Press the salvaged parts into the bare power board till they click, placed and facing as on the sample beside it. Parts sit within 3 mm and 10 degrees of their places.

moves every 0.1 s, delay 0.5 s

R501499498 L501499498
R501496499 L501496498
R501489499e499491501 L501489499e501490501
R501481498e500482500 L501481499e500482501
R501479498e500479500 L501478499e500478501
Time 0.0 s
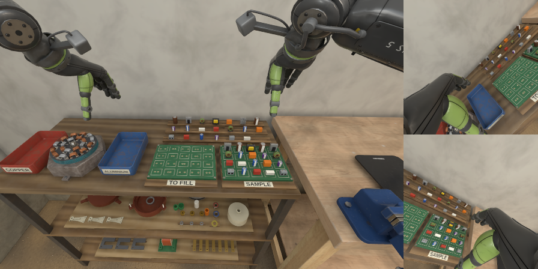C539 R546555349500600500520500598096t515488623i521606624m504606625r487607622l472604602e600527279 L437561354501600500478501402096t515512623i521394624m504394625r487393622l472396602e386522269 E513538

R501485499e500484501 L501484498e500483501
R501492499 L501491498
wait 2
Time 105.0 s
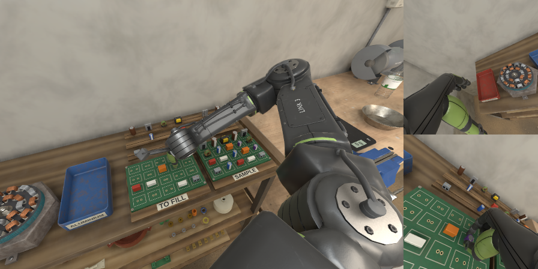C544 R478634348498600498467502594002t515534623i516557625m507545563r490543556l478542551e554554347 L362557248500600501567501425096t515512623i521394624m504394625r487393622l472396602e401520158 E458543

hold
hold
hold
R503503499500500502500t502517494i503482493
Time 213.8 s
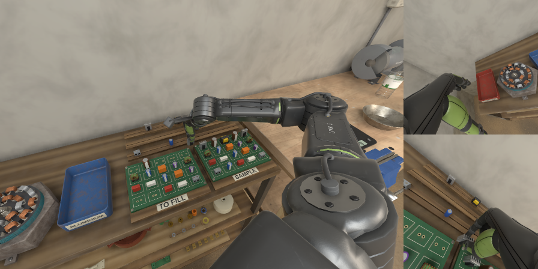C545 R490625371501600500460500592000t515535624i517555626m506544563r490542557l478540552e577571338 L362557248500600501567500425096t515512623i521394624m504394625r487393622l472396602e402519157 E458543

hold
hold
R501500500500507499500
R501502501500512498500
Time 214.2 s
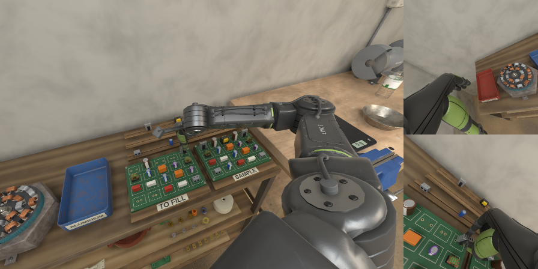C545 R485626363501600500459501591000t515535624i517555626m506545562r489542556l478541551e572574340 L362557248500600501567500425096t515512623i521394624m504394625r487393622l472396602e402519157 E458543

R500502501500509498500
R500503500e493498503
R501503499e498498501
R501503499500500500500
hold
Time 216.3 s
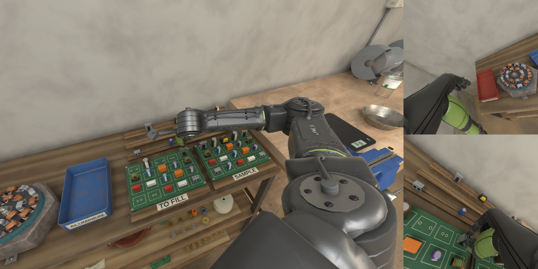C544 R484629364503600500470501595000t515536624i516555625m506545563r490543556l478542551e567576342 L362557248500600501567501425096t515512623i521394624m504394625r487393622l472396602e401519158 E458543

R502511501
R502502501
R502498501
R501496500
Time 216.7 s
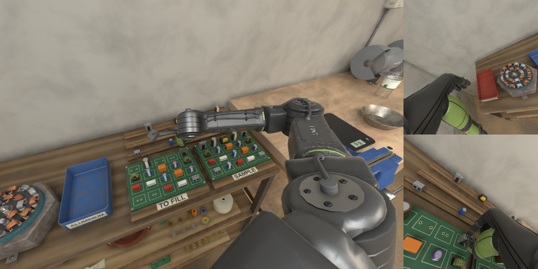C544 R484630365502600500470500595000t514536624i516555625m506545562r490543556l478542551e567577343 L362557248500600501567501425096t515512623i521394624m504394625r487393622l472396602e401519159 E458543

R501496500
R501496500
hold
hold
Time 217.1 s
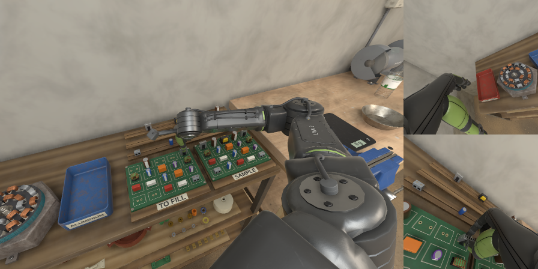C544 R485629364503600499470502595000t515536624i516554625m506545562r490543556l478542551e567576342 L362557248500600501567501425096t515512623i521394624m504394625r487393622l472396602e401519158 E458543

R501498499500498500500t503527488i505474486
R501499498499496501500t501510497i502491497
R501499498499496501500t500499500i500501500
Rt500497500i500503500
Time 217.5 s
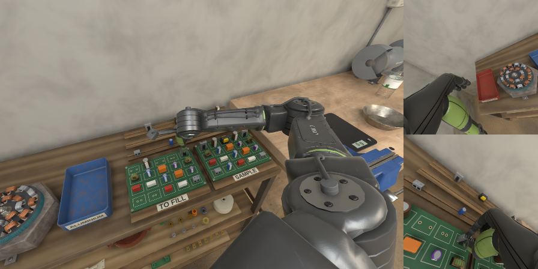C545 R485629363504600499470502595000t515535624i517554625m506545562r490543556l478542551e568576341 L362557248500600501567500425096t515512623i521394624m504394625r487393622l472396602e402519157 E458543

Rt500495500i499504500
R501499499t500484500i499517499m500499505r500498504l501498502
R501495500t500485500i499521498m500498507r500499504l500499503
R503491502t500489500i499515499m500497506r500498507l501498505
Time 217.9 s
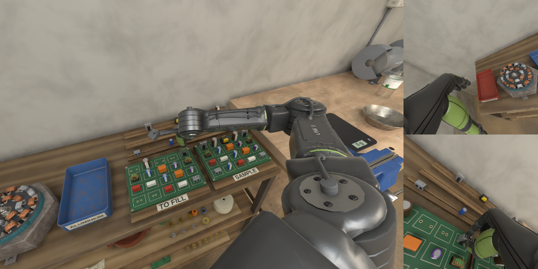C545 R485629363503600499467502594000t515535624i517555626m506545562r490543556l478542551e569576341 L362557248500600501567500425096t515512623i521394624m504394625r487393622l472396602e402519157 E458543

R506487508t500496500i499505500m500499507l500499503
R510486516r500500504l501498503
R515490527500499500500r500500502l501499503
R519495536m500501502r500500502
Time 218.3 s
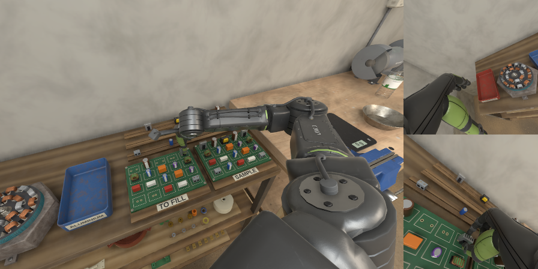C545 R485629363503600498466503594015t515525624i516566626m506545565r490542558l479541552e569576341 L362557248500600501567500425096t515512623i521394624m504394625r487393622l472396602e402519157 E458543

R523498542501499501500l500500502
R524499545501498501500r500500501
R525499546
R525499546500499501500e504494499
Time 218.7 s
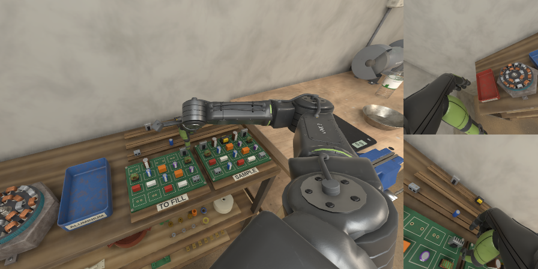C545 R488624368503600498466503594027t515518624i515576625m506543573r490541564l479539557e571573340 L362557248500600501567500425096t515512623i521394624m504394625r487393622l472396602e402519157 E458543

R525499546501499501500e500495501
R525499546501499501500
R524499545501499501500
R524499545501498501500
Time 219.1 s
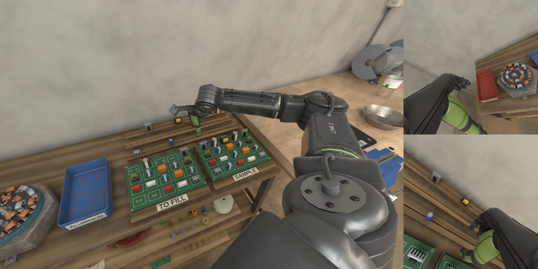C545 R496624387502600499463502593027t515518624i515576625m506544574r490540566l479539559e577571338 L362557248500600501567500425096t515512623i521394624m504394625r487393622l472396602e402519157 E458543

R524500544
R524501543501499500500
R521504539501499500500
R517507532
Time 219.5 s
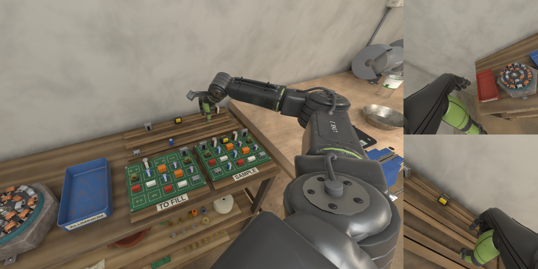C545 R507624407501600499462502592027t515518624i515576625m506544574r490541566l479539559e577569338 L362557248500600501567500425096t515512623i521394624m504394625r487393622l472396602e402519157 E458543

R512507521
R507505512501499500500
R504502505
hold
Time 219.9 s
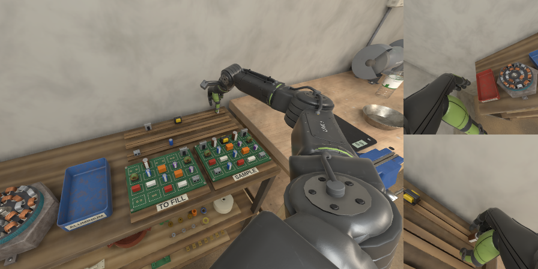C545 R516624427500600499460501592027t515518624i515576625m506544574r490541566l479539559e570571341 L362557248500600501567500425096t515512623i521394624m504394625r487393622l472396602e401519157 E458543

hold
hold
hold
hold
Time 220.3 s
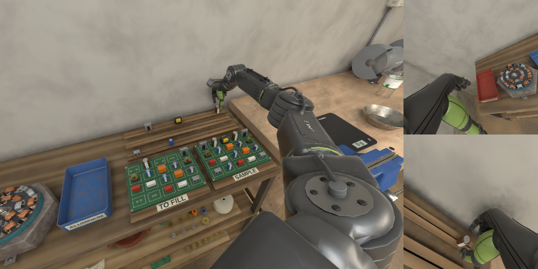C545 R521627435499600500459500591027t515518624i515576625m506544574r490541566l479539559e560573344 L362557248500600501567500425096t515512623i521394624m504394625r487393622l472396602e402519157 E458543

hold
R499499498
hold
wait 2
R501503499t500505500i500495500
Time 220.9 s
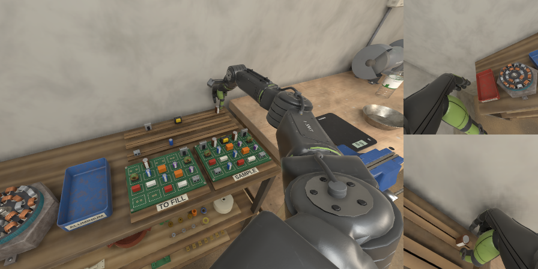C545 R521627436499600500459500591027t515518624i515576625m506544574r490541566l479539559e559573344 L362557248500600501567500425096t515512623i521394624m504394625r487393622l472396602e402519157 E458543

R501507499
R500510499
R500509499t500504500i500496500
R501506499i500496500
R501502499t500504500i500496500
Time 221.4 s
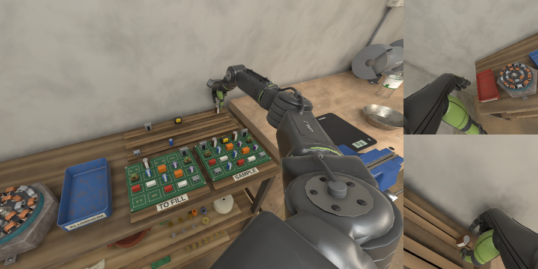C545 R521627435499600500459500591027t515518624i515576625m506544574r490541566l479539559e559573344 L362557248500600501567500425096t515512623i521394624m504394625r487393622l472396602e402519157 E458543

Rt500504500i500496500
Rt500504500i500496500
Rt500504500i500496500
Rt499504500i500495500
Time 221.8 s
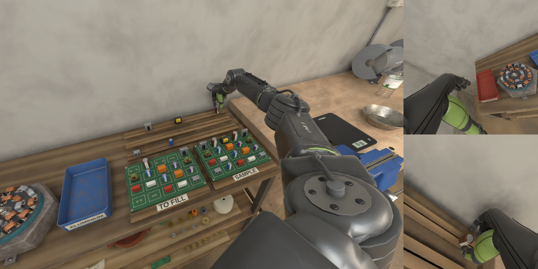C545 R521631436499600500459500591019t515523624i515571625m506544574r490541566l479539559e558575344 L362557248500600501567500425096t515512623i521394624m504394625r487393622l472396602e402519157 E458543

R500494499t500501500i500499500
R500489499t500506498i501494498m500500499r500500499
R499480497t501511497i502489497m500500497r500500497l501501498
R498473494t501514496i502487496
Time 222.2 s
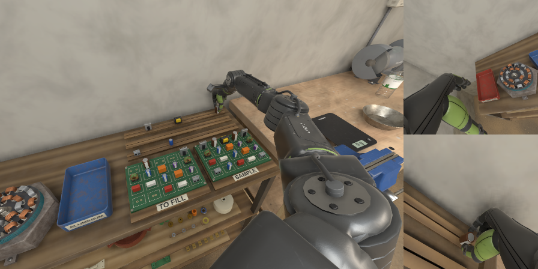C545 R521632436499600500459500591012t515527624i515566625m507544574r490541566l479539559e558575344 L362557248500600501567500425096t515512623i521394624m504394625r487393622l472396602e402519157 E458543

R493469488m500500497r500500497l501501497e515484500
R488470479t501512497i501489497m500500497r500500497e521486496
R482477468t501510497i501490497m500500497l500500498e524492493
R477485461t502512497i502489497m500500497r500500497l500500498e522494493
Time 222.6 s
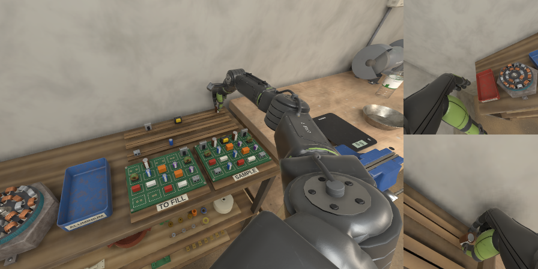C545 R521630436499600500459500591011t515528624i515565625m507544574r490541566l479539559e558575344 L362557248500600501567500425096t515512623i521394624m504394625r487393622l472396602e402519157 E458543

R473493456t502513496i502487496m500500497l500500498
R472498454t502514496m500500497r500501497l500501498
R472499453499500500500m500500497l500501498
R472499453i502486496m500500497r500501498l500501498
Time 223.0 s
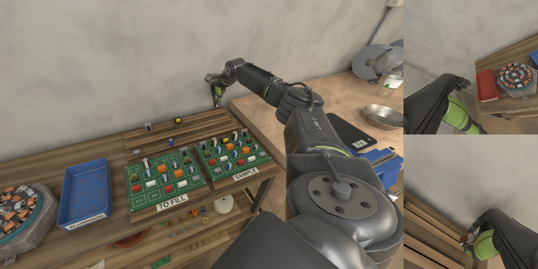C545 R518619431500600500459500591009t515530624i515563625m507544570r490541562l479540556e566569343 L362557248500600501567500425096t515512623i521394624m504394625r487393622l472396602e402519157 E458543

R471499454m500500497r500501498l500501498
R472499454
R472499453
R472499453e489500505
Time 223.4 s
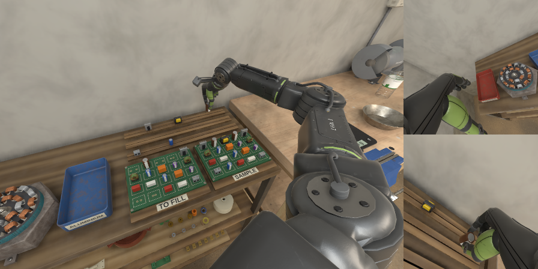C545 R507616413500600500459500591009t516530624i515564625m507544567r490541559l479540554e574567340 L362557248500600501567500425096t515512623i521394624m504394625r487393622l472396602e402519157 E458543

R472499454
R473499455
R474502455
R476504459
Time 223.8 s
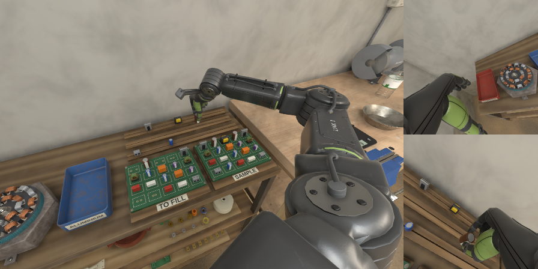C545 R495616393500600500459500591009t516530624i515563625m507544563r490542556l478541551e576568339 L362557248500600501567500425096t515512623i521394624m504394625r487393622l472396602e402519157 E458543

R480510467
R486516476
R493519486t501511497i502488496m500501500r499501499
R498519493t500507499i501493498
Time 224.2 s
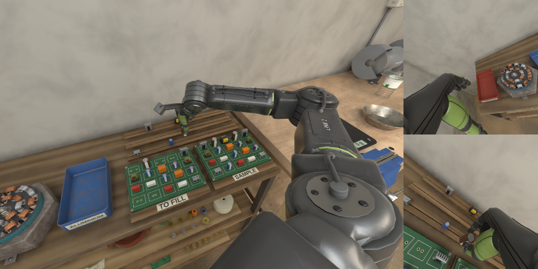C545 R484616373500600500459501591009t516530624i515563625m507544563r490542556l478542551e570569341 L362557248500600501567500425096t515512623i521394624m504394625r487393622l472396602e402519157 E458543

R500514498t500505499i501494498r500501500
R501508500t500506499m500500501r500500501l501500501
R501503500m500500502r500500502
hold
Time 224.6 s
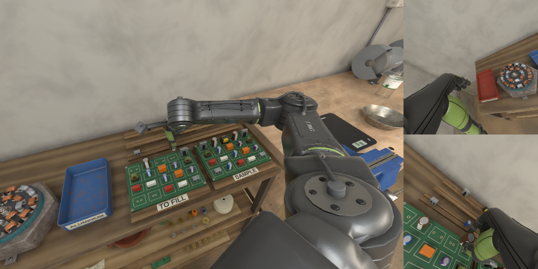C545 R475621359501600499459501591009t516530624i515563625m507544563r490542556l478542551e562574343 L362558248500600501567500425096t515512623i521394624m504394625r487393622l472396602e402519157 E458543

hold
hold
hold
R501499500
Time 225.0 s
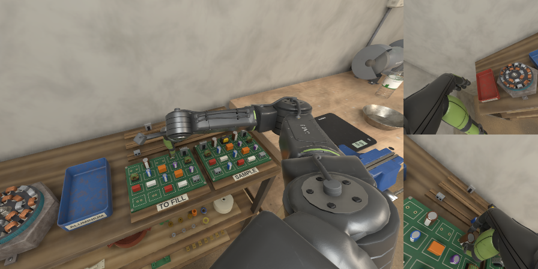C545 R474627357501600499459501591010t515529624i515564625m507545563r490543556l478542551e561577343 L362557248500600501567500425096t515512623i521394624m504394625r487393622l472396602e402519157 E458543

R502499501
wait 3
R500501499499503500500
R500502499498505500500
R500503499499504500500
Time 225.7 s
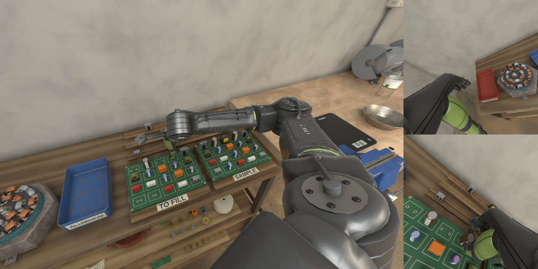C545 R475627357501600499459501591010t515529625i515564625m507545565r490543558l479542552e561577343 L362557248500600501567500425096t515512623i521394624m504394625r487393622l472396602e402519157 E458543

R501503500
R501504500
R501505500
Rt502507498i501495499l500499501
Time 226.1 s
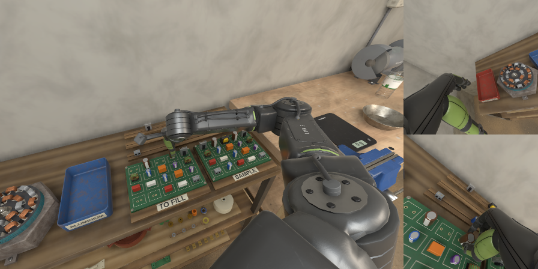C545 R474628357500600498461502592010t515529625i515564625m507545565r490543558l479542552e561577343 L362557248500600501567500425096t515512623i521394624m504394625r487393622l472396602e402519157 E458543

Rt502509498i501494499
Rt502510497i501492498m500500499r500500499l500500499
Rt502510497i501490497
Rt502514496i502485496
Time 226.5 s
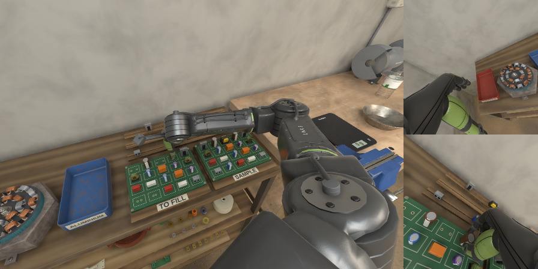C545 R474629357500600498464502593010t515529624i515563625m507545565r490543558l479542552e560578343 L362557248500600501567500425096t515512623i521394624m504394625r487393622l472396602e402519157 E458543

R502502498501501501500t503525491i504475490e500499500
R502503497502502501500t505534485i507467484e500500500
R502505498501502501500t505534485e499501500
R502507498i507467484
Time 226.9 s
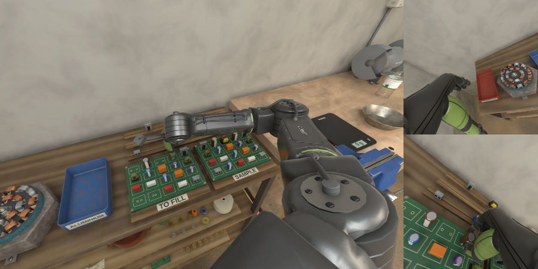C545 R474630358500600498464502593009t515530624i515564625m507545564r490543557l478541552e560579343 L362558248500600501567500425096t515512623i521394624m504394625r487393622l472396602e402519157 E458543

R502508499m500500499r500501499
R502509499
R502511499
R502511499
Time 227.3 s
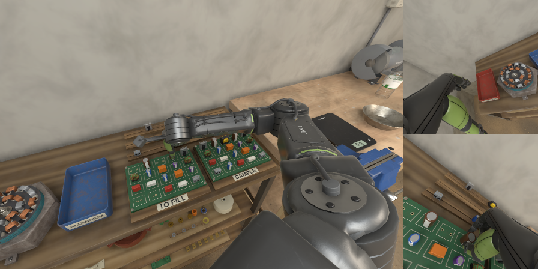C545 R474630357499600500465500594008t515531624i515563625m507545564r490543557l478541551e560578343 L362557248500600501567500425096t515512623i521394624m504394625r487393622l472396602e402519157 E458543

hold
hold
R502506500
R502502500
